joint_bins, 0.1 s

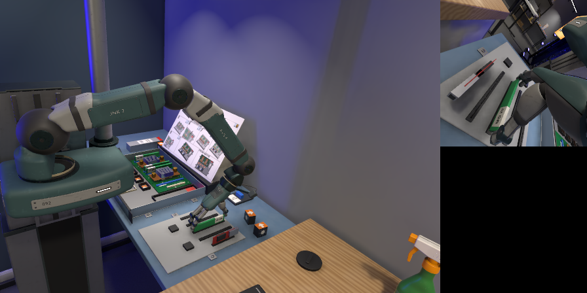R joints -77 67 74 76 166, 171 449 881, -15 0 -99, -3 -100 0, 96, tips 15 -22 117, 21 117 118, 4 109 121. Torso joints 766. Base. Camera 854 -74 1548, -72 57 -40, 59 81 9

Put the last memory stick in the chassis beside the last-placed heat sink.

128 125 130 129 128 255 128 128 128 128 128 128 128 128 128 128 128 128 128
